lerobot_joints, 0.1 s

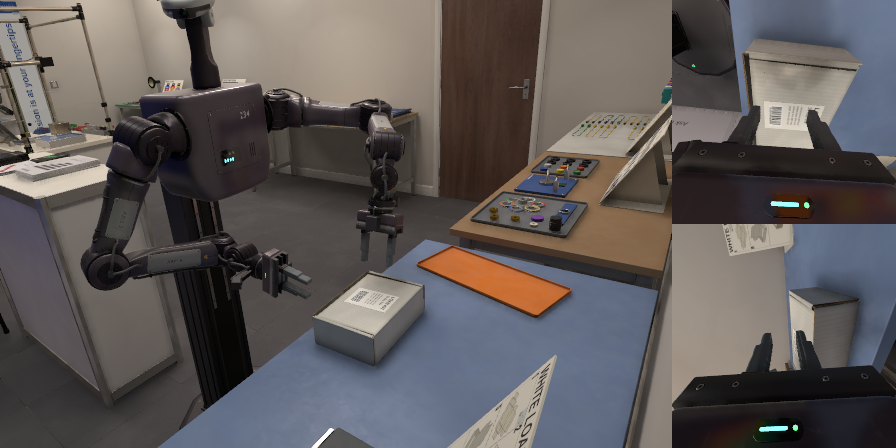R joints -12 30 -68 115 70 -7 -84, 392 -92 129, 98 0 -17, -17 0 -98, 30. L joints 80 37 -89 95 -72 -1 57, 491 79 150, 2 -27 -96, 100 0 2, 60. Torso joints 790. Base. Camera 1019 -807 675, -55 75 -38, 82 56 -7
{"right_j1.pos": -12.2, "right_j2.pos": 30.2, "right_j3.pos": -68.3, "right_j4.pos": 115.2, "right_j5.pos": 70.4, "right_j6.pos": -6.8, "right_j7.pos": -83.6, "right_grip.pos": 28, "left_j1.pos": 80.4, "left_j2.pos": 36.6, "left_j3.pos": -89.4, "left_j4.pos": 95.1, "left_j5.pos": -71.7, "left_j6.pos": -0.8, "left_j7.pos": 56.9, "left_grip.pos": 55, "t1.pos": 789.9, "forward.pos": 0.0, "left.pos": 0.0, "turn_left.pos": 0.0}

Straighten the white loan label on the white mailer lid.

{"right_j1.pos": -12.2, "right_j2.pos": 30.1, "right_j3.pos": -68.3, "right_j4.pos": 115.3, "right_j5.pos": 70.4, "right_j6.pos": -6.8, "right_j7.pos": -83.7, "right_grip.pos": 28, "left_j1.pos": 81.4, "left_j2.pos": 44.1, "left_j3.pos": -89.9, "left_j4.pos": 97.3, "left_j5.pos": -70.9, "left_j6.pos": 3.2, "left_j7.pos": 52.2, "left_grip.pos": 55, "t1.pos": 789.2, "forward.pos": 0.0, "left.pos": 0.0, "turn_left.pos": 0.0}
